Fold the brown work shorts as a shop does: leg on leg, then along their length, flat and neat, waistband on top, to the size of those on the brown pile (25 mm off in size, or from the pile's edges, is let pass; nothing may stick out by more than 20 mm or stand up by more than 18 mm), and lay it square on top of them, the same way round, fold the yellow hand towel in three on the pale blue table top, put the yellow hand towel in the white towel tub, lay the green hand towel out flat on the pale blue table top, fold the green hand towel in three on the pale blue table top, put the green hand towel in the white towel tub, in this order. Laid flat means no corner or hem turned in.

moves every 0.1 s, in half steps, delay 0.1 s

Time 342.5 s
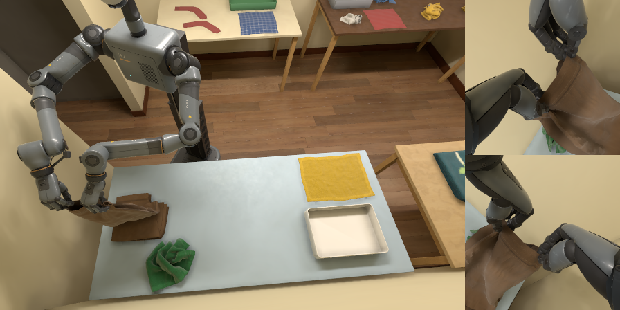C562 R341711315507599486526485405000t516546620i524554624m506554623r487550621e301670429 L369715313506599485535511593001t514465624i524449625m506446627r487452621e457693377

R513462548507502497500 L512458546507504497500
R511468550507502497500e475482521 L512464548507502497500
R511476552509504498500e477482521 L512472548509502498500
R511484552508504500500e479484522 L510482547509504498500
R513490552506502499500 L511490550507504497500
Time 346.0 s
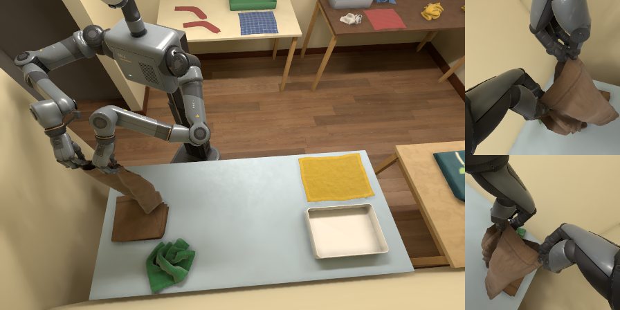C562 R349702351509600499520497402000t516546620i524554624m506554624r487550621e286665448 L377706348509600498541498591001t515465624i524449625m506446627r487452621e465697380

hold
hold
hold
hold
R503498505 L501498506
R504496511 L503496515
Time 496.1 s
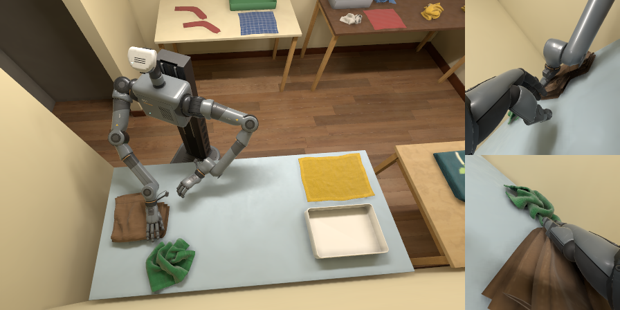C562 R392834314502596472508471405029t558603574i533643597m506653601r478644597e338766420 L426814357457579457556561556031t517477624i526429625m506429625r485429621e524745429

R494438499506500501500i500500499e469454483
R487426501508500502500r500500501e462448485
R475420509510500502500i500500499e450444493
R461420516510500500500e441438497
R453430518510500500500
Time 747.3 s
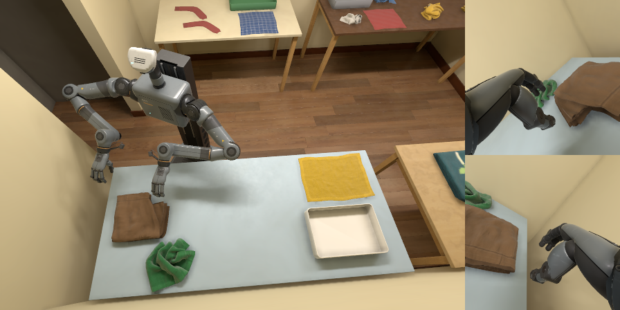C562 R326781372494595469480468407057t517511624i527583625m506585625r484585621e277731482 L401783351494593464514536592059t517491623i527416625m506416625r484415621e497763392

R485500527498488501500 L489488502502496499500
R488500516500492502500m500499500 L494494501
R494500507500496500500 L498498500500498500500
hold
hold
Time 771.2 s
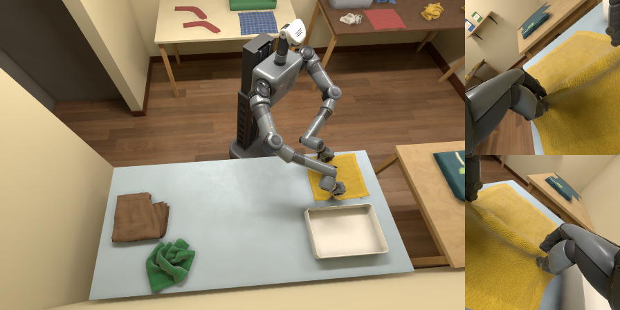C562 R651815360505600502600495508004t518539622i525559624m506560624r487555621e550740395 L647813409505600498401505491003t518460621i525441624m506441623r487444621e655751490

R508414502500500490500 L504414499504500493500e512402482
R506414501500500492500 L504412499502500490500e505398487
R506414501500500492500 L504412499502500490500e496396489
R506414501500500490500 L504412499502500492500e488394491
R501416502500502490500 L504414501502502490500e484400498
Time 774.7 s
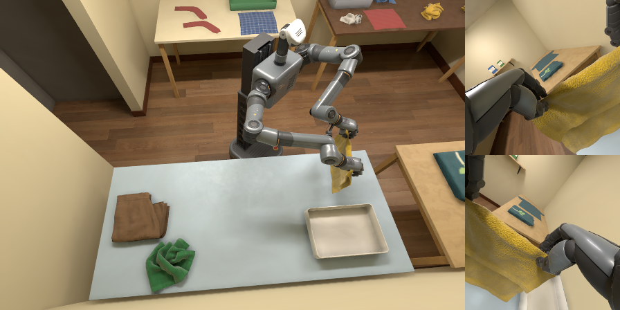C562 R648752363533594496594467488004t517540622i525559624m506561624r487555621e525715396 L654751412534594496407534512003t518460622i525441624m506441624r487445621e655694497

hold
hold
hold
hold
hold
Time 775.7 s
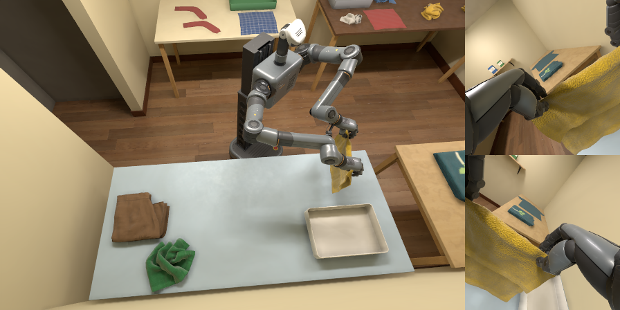C562 R648752363533594496594467488004t517540622i525559624m506561624r487555621e524715397 L654751412533594496407534512003t518460622i525441624m506441624r487445621e654694498

R493496503 L493496503 B474501450
R487492503499502498500 B466503430
R485494501 B460504418
L490496500 B457505415
R497498503 B457505418
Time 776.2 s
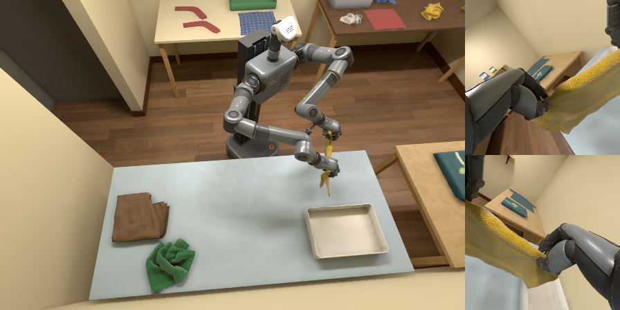C562 R606752362532594490590466471004t517540622i525559624m506561624r487555621e486715421 L621751409532594490410534528002t518460622i525441624m506441624r487445621e634694492

B459505425
L507500504 B464504436
R506500501 B472504450
B480503466
R508506494 L507504496 B490503484
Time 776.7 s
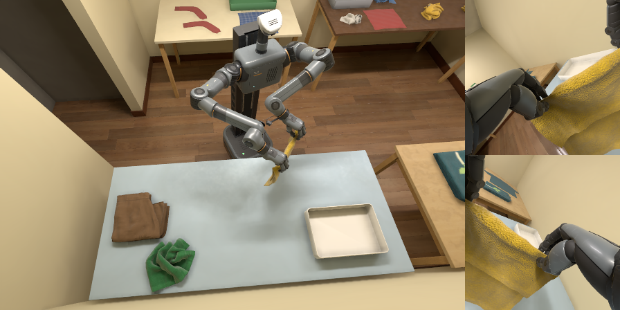C562 R554752370529594482580466451004t517540622i525559624m506561624r487555621e454715451 L580750412529594483419534548002t518460622i525441624m506441624r487445621e614694489

R511504496 L511504496
hold
R507502497
hold
L493496504
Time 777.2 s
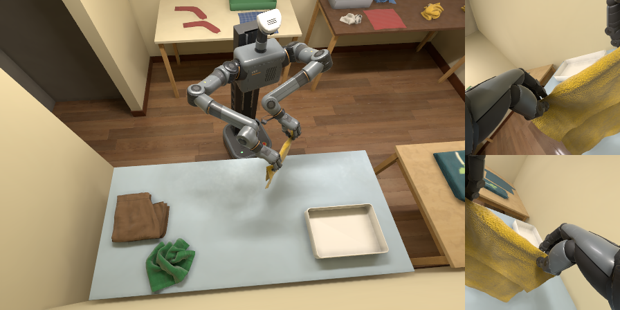C562 R554753370528594482580467450004t517540622i525559624m506561624r487555621e454715452 L580751412529594483420534549002t518460622i525441624m506441624r487445621e615694490

hold
hold
hold
R503500505500502500500 L508500502500502500500 B500500500
R504498511500506500500 L511498507500506500500
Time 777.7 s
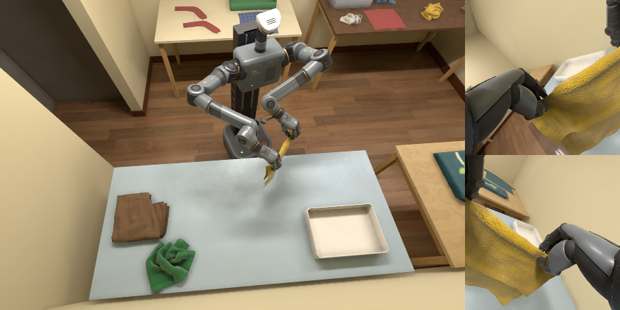C562 R553752371528594482580466450004t517540622i525559624m506561624r487555621e454715452 L579751413529594483420534550002t518460622i525441624m506441624r487445621e615694490

R508498520498510500500 L522498511498510500500
R514500530498514500500 L538500513498514500500
R521502542498520500500 L551502518498520500500
R526502549498524500500 L559502522499526498500
R524502555499528498500 L560502524499528498500e575490556
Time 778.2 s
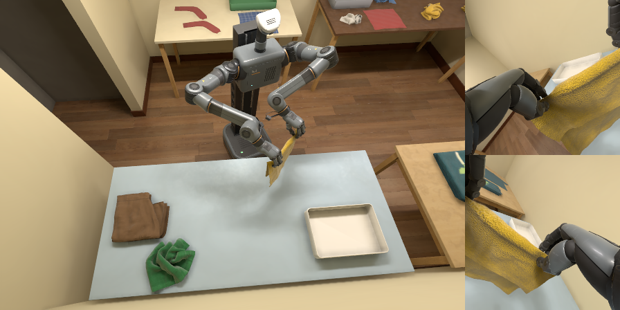C562 R556753378526594477572466440004t516540622i525559624m506561624r487555621e451715454 L588751416527594477428535560002t518460622i525441624m506441623r487445621e630692498

R521502558499530498500 L559502522499528498500e572494562
R519504558499530498500 L555502521499530498500e570502563
R519504558499530498500 L551506520500530500500e567508567
R519504558499530498500 L545506519500528500500
R516506557499530498500 L540508515498528500500
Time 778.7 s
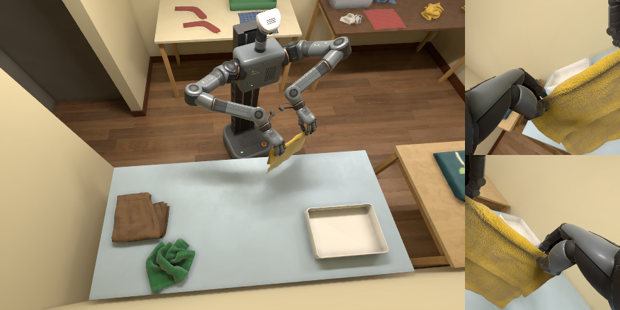C562 R562753394520593469552463423004t516540622i525559624m506561624r487555621e452718453 L603752421520593470447536577002t519460622i525441624m506441623r487445621e648693515

R514506557500530500500 L536506514498530500500
R511510558500528500500 L534510514500530500500
R511512558500528500500e541504475 L530512513500530500500
R511514558501530502500e548502470 L528514513500530500500
R510516556501530502500 L524516510500528500500
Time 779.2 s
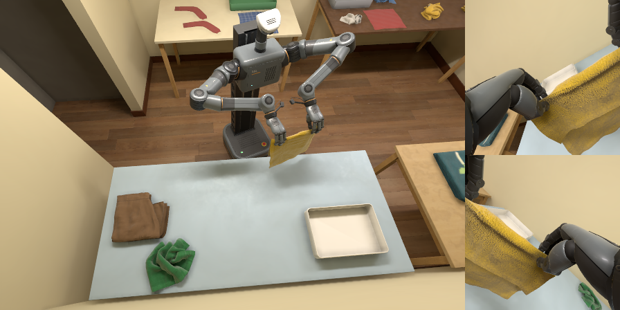C562 R565756410512593464529462412004t516540622i525559624m506561624r487555621e462720446 L611755425511593465471537588002t519460622i525441624m506441623r487445621e659699532

R507518551500526502500 L521516509500526500500
R505514542500522502500 L515514506500522500500
R501510533500518500500 L509510504500518500500
R499508522502512500500 L505508503500512500500
R499506514501508502500 L504504501500506500500
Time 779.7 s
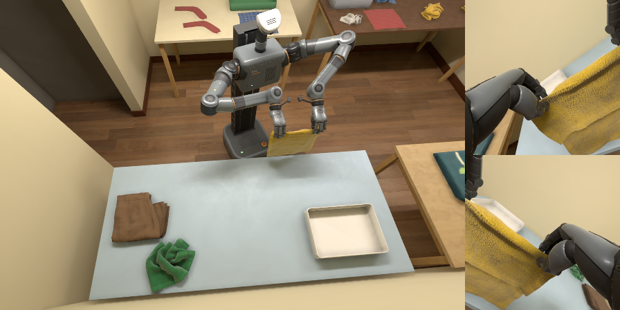C562 R566759421504593463510462408004t516540622i525559624m506561624r487555621e473723441 L615758427504593463491537592002t519460622i525441624m506441623r487445621e662702540

hold
hold
R498500500500500500500
hold
hold
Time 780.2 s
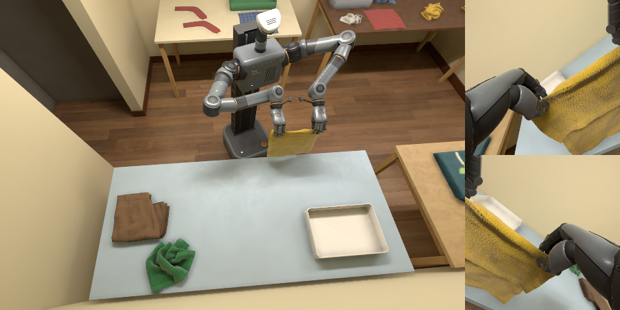C562 R566760423503593463507463408004t516540622i525559624m506561624r487555621e475723441 L615759427503593463492537593002t519460622i525441624m506441623r487445621e663703540

L502500500
R500500500
hold
hold
hold
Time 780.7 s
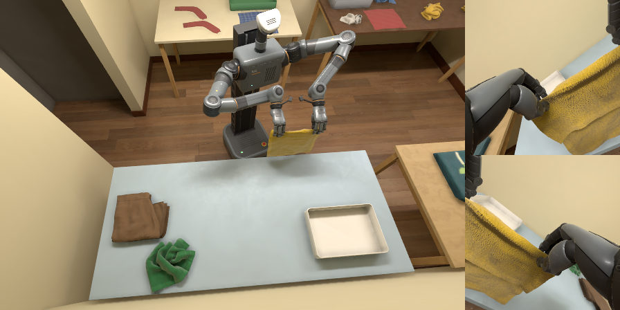C562 R566760423503593463507463408004t516540622i525559624m506561624r487555621e475723441 L615759427503593463492537593002t519460622i525441624m506441623r487445621e663703540

hold
hold
hold
hold
hold
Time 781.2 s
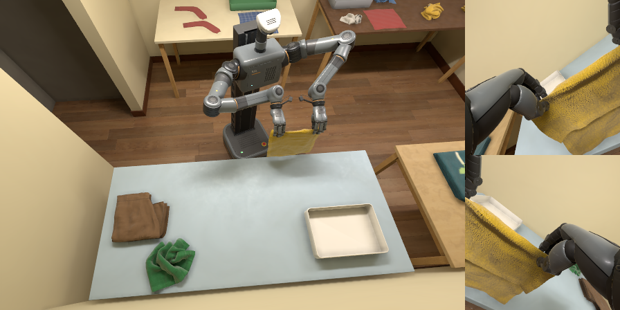C562 R566760423503593463507463408004t516540622i525559624m506561624r487555621e475723441 L615759427503593463492537593002t519460622i525441624m506441623r487445621e663703540

hold
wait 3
R499502496 L501502496
R498506491 L500506492
R500514484 L500512484e496498481
R500520473 L500518473e496500472
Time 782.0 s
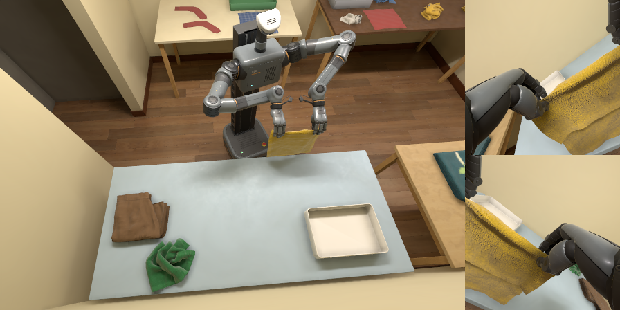C562 R566761422503593463507463408004t516540622i525559624m506561624r487555621e474723441 L615760425503593463492537592002t519460622i525441624m506441623r487445621e662703538

R500526463 L502526464e496508464
R502532455 L504532458e495516460
R503536451 L505536454e494520455
R503538449 L505538452e492522453
R503540451 L503538451e492526455
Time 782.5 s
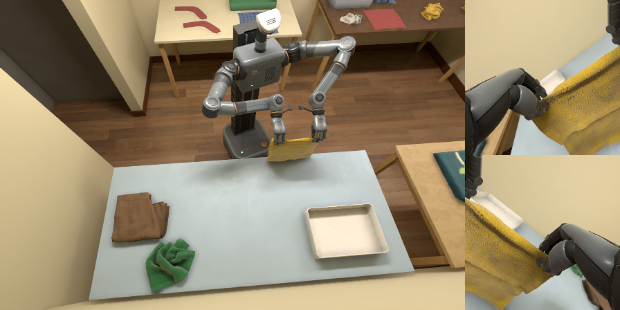C562 R567769411502593463507463407004t516540622i525559624m506561624r487555621e474727441 L616768415503593463492537593002t519460622i525441624m506441623r487445621e660707526

R503542451 L503540451498502500500e490526457
R503542451 L505542454
R503542451 L505542454
R503542451499498498500e504514499 L505542454e493520476
R503544451e504512499 L505542454e484530461
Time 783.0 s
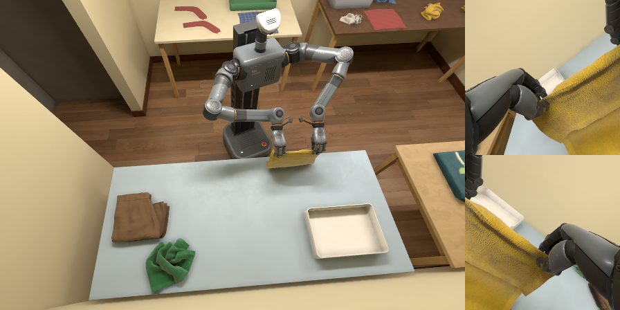C562 R568780398502593463508463407004t516540622i525558624m506561624r487555621e475731440 L617779402503593463493537593002t519460622i525441624m506441623r487445621e657714515

R501542451 L503540453
R501542453500500500500 L503540453
R502542455 L504542458
R504538458 L503538460
R502532466 L504532466
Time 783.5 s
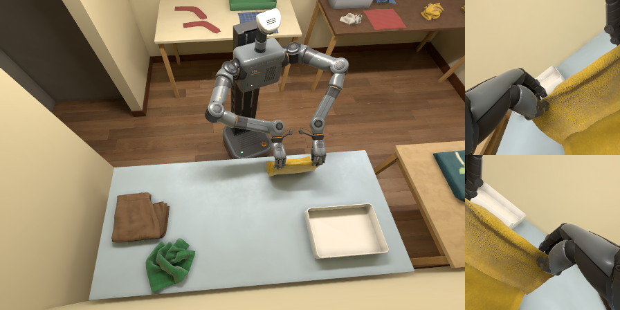C562 R569792385503593463508463408004t516540622i525558624m506561624r487555621e478736440 L618791389503593463493537593002t519460622i525441624m506441623r487445621e652724505

R500526471 L502524474
R500518482 L502514484
R498510489 L500508490
hold
hold
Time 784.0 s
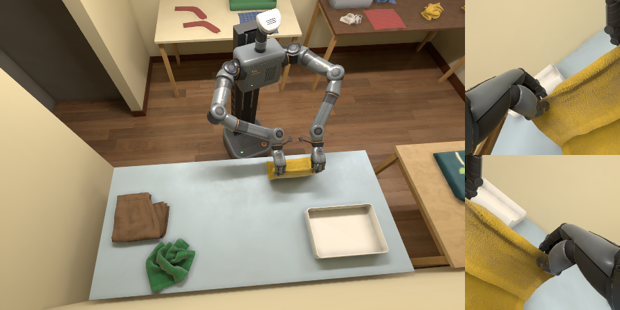C562 R570797380503593463508463408004t516540622i525558624m506561624r487555621e480739440 L618796384503593463493538592002t519460622i525441624m506441623r487445621e649729502

hold
R500500500
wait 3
R499500504 L501500504
R498500510498500500500 L500502510498500500500
R497502520496500499500e496500501 L499504520
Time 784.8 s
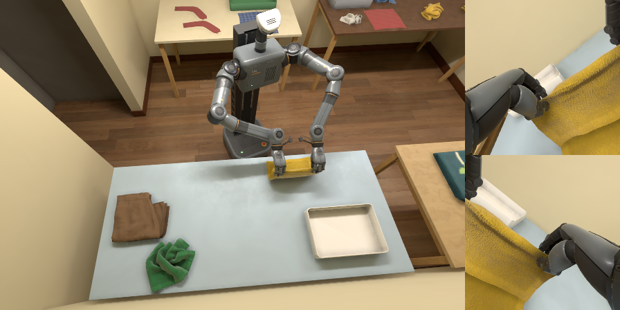C562 R570797380503593462508462408004t516540622i525558624m506561624r487555621e480739440 L618796384503593462493538592002t519460622i525441624m506441623r487445621e650729502

R497506530494502499500e496500501 L500506529496498499500
R495510538492502498500 L499512539492498500500
R496518544490500500500 L498518545490500500500e527528535
R495522546488500499500 L497522547488500499500e524526536
R495526546488500499500 L497526547488500497500
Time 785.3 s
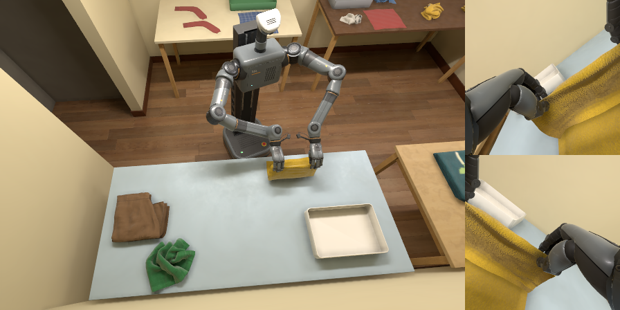C562 R569800390504589456507455411004t516540622i525559624m506561624r487555621e478742440 L617799393504590456492544589002t519459622i525441624m506441623r487445621e656734510

R496528544488500499500 L497530547488500499500
R496532542488500499500 L496532544488500499500
R498534543488500499500 L498534543488500499500
R497534540490500500500e514526503 L497536540488500499500
R497536538490500500500e516526504 L497536540488500499500
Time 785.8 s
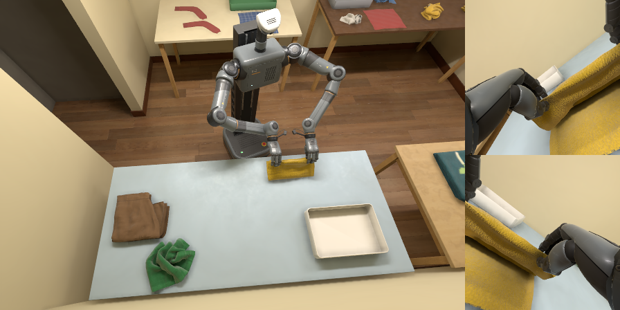C562 R568808401505584446507445417003t516540622i525559624m506561625r487555621e480750441 L617807405505584446493554584002t519459621i525440624m506441623r487445621e660745520

R496536536488500499500e515530506 L497538538488502499500
R496540534488500499500e515534508 L498540534488502499500
R497540530490500500500e516534510 L497540530490500498500
R498534524492500500500e514528509 L498534524492500498500
R497528520494500499500e513522507 L499528520494500501500
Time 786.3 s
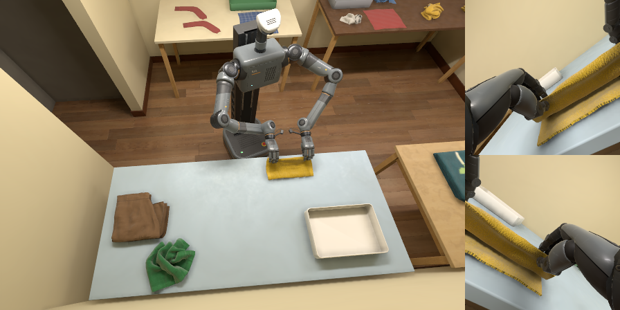C562 R568818410505578437506437423003t516540621i525559624m506561625r487555621e484758444 L616817414506578437494563577002t519459621i525440624m506441623r487445621e660753525

R497520512496500499500 L499522514496500501500
R499512506496500499500m500495498 L500512508
L500504502498500500500
hold
L500500500
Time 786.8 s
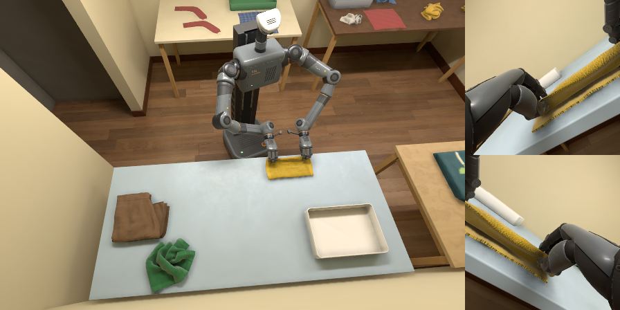C562 R567822412506575435506434425003t516540621i525559624m506561625r487555621e485760444 L615821417505575434493566575002t519459621i525440624m506441623r487445621e660756526

hold
hold
R498500500498500501500 L500500500498500500500
R499500498496502501500 L500502498
R499502498496502501500 L501502496496500499500
R499502498496500501500 L501502496496502499500
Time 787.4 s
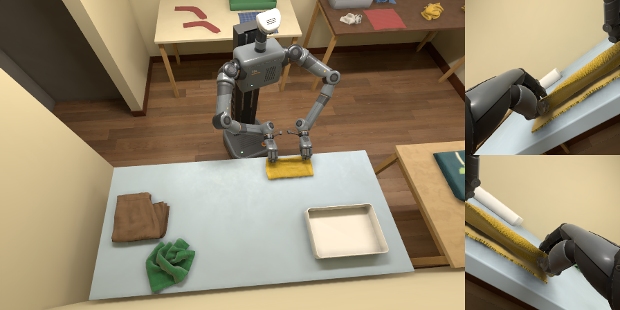C562 R567822412505574433506433426003t516540621i525559624m506561625r487555621e486761445 L616821416506574433494567574002t519459621i525440624m506441624r487445621e659756526

R499500498
hold
hold
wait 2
R498500500500500498500t502509497 L500500498498500500500
Rt502505499i500495499m500497499r500502500 Lt499496499i500506498m500501500r500498500
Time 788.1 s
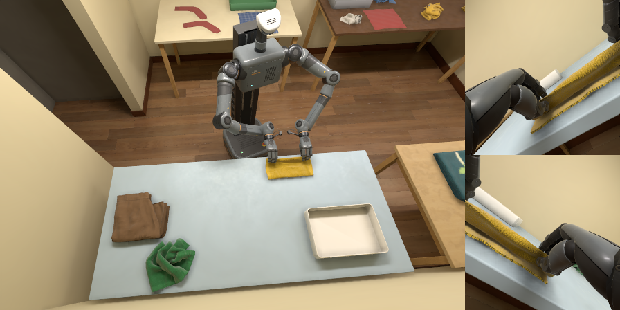C562 R567822412505573432506432427003t516540621i525559624m506561625r487555621e486761445 L616821416505573432494568573002t519459621i525440624m506441624r487445621e659757526

Rt501497501i500501500m500500499r499506500 Lt498504501i500501500m500498501r499494500
Rt500487502i501507501m500506500r499509500 L502498500500498500500t498514502i501493500m500492501r499492499
Rt500492501i500503500m500502500r499506500 Lt498510502i500497500m500497500r499494500
Rt500488501i501508500m500506500r499508500 Lt499512501i501492500m500493500r499491500
Rm500506500r499507500 Lm500495500r499492500
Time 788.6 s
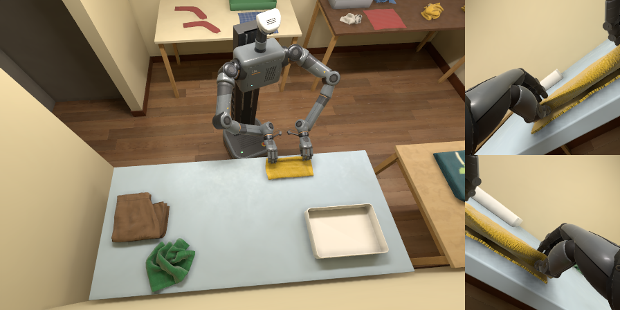C562 R567822412505573432506432427019t517529623i525564625m506564624r486564621e486761445 L616821415506573432494568573019t517471624i525435625m506435624r486436621e659757526

Rm500505500 Lm500495500
Li500498500r500498500
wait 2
R501498506i500501500m500501500r500501500 L498500508t500501500i500499500m500499500r500499500
R498498516t500498500i500503500m500502500r500502500 L496500516t500502500i500498500m500498500r500498500e503494503
R498498528i500502500 L496498526
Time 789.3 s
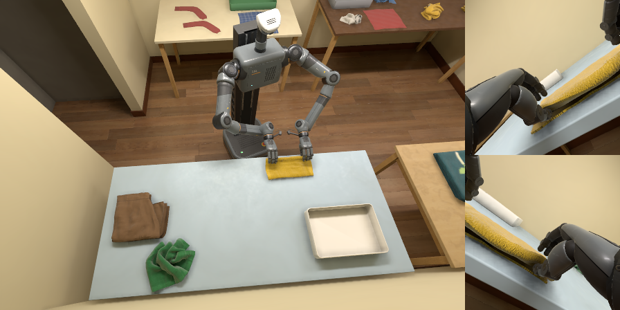C562 R567822412506573432506432427030t517524624i526570624m506570624r485570621e486761445 L616821417506573432494568573030t517476623i526430625m506430624r485430621e660756526

R498498536t500498500i500502500m500502500r500502500 L496496536t500503500i500497500m500498500r500497500
R497496538t500498500i500502500m500502500r500502500 L497496540m500498500
R497492540502500500500t500497500i500502500m500503500r500502500e502502500 L497492540502502500500t500503500i500498500m500498500r500498500
R497490538506500499500t500497500i500503500m500503500r500503500 L497490538506502499500t500503500i500498500m500497500r500498500
R498488536506500499500 L496488536506500499500i500498500r500498500
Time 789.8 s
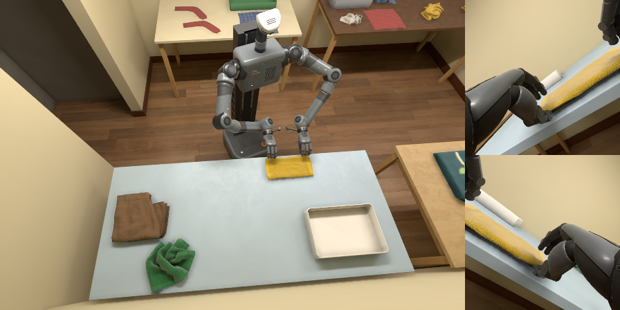C562 R566821422506574433506433426037t517520624i526573624m506574624r485573621e486763445 L615819426505574433494567574037t517480623i526427625m506427624r485426621e663753533

R498490528504500501500t500498500i500502500m500502500r500502500 L496490528506500501500t500502500i500498500m500498500r500498500
R498492518502500500500 L498492518
R500496508502500500500 L500496508
hold
hold
